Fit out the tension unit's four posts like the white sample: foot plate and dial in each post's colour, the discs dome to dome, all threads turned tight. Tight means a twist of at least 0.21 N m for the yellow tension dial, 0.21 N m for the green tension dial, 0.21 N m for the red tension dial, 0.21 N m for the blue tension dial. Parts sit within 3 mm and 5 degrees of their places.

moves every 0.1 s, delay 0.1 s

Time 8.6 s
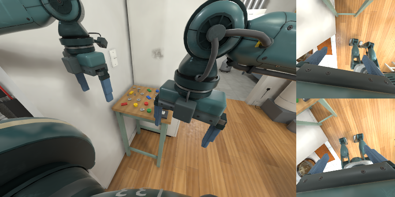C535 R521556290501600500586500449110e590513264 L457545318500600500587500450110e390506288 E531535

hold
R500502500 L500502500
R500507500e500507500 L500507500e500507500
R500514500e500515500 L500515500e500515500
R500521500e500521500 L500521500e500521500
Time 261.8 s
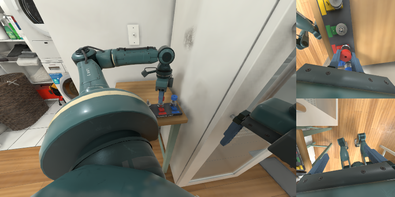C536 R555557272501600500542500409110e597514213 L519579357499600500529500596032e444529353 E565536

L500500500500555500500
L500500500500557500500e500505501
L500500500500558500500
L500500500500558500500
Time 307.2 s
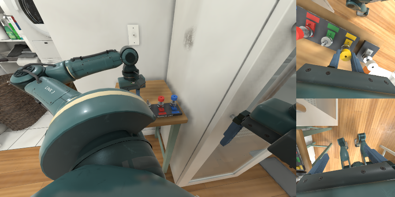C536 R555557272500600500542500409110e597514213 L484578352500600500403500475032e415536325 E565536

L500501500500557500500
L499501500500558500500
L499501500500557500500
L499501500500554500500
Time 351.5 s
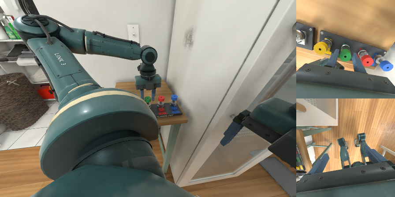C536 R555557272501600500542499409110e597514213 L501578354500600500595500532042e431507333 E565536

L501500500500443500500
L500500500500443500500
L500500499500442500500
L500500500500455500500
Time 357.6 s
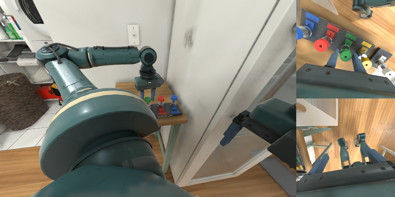C536 R555557272501600500542499409110e597514213 L502579355500600500411500455042e428524339 E565536

L500500500500443500500
L500500500500443500500
L500500500500443500500
L500500500500442500500e502494499
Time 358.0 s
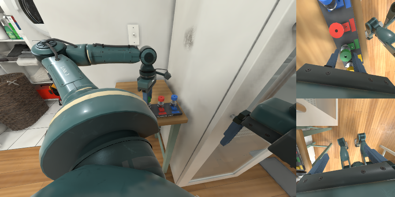C536 R555557272501600500542500409110e597514213 L501579354500600500472500404042e428521338 E565536

L500499500500442500500
L500500500499443500500
L500500500500443500500
L501500500500443500500
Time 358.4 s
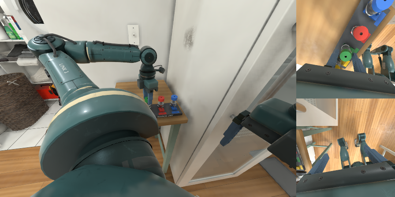C536 R555557272501600500542499409110e597514213 L501579355500600500552500415042e429518337 E565536

L500500499500443500500
L500500500500442500500
L500500500500443500500
L500500500500443499500e502488494
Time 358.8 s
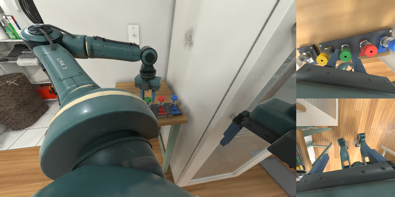C536 R555557272501600500542499409110e597514213 L501579354499600500598501481042e430512335 E565536

L501500500500443499500
L500500500500443500500
L500500500500442500500
L500500500500443500500
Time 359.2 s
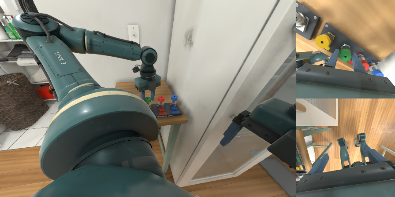C536 R555557272501600500542499409110e597514213 L502579354500600500581500559042e432506333 E565536

L501500500500443500500
L501500500500446500500
L500499500500466500500
L499500500500487500500
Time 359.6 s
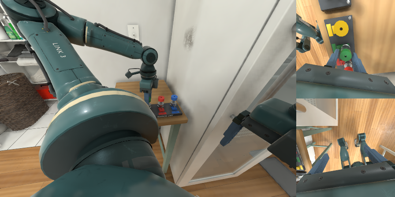C536 R555557272501600500542499409110e597514213 L502579354499600500516500599042e436498330 E565536

L500500500
hold
L500500500500500500492
hold
hold
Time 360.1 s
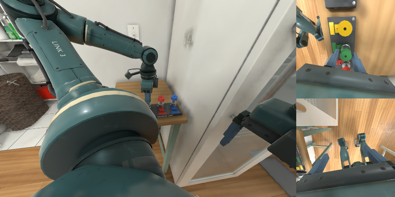C536 R555557272501600500542500409110e597514213 L502579354500600500511500599042e436497329 E565536

L500500500500500500492
hold
hold
L500500500500504500500
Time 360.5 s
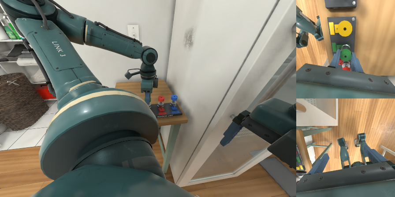C536 R555557272501600500542500409110e597514213 L501579354500600500511500599031e436497329 E565536

L500500500500523500492
L500500500500544500500
L500500500500555500500
L500500500500557500500
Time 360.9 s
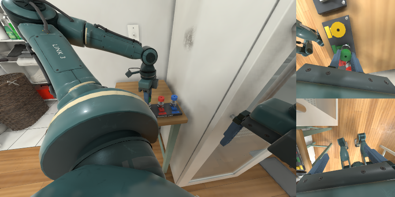C536 R555557272501600500542500409110e597514213 L501579354499600500541500591030e434501330 E565536

L500500500500558500500
L500500500500558500500
L500500500500558500500
L500500500500557500500
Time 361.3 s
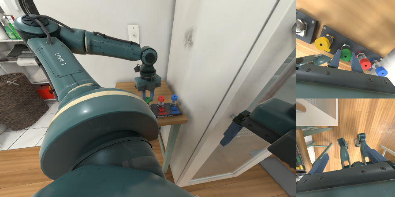C536 R555557272501600500542500409110e597514213 L501579354500600500595500531030e431508333 E565536

L500500501500557500500
L500500501500557500500
L500500500500558500500
L501500500500558500500
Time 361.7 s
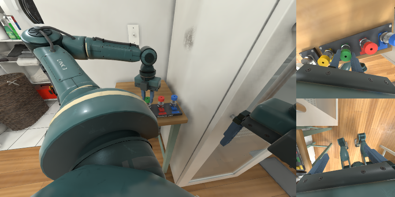C536 R555557272501600500542500409110e597514213 L501579354500600500588500452030e429514335 E565536

L501500500500557500500
L501500500500558500500
L501500500500557500500
L501500500500557500500
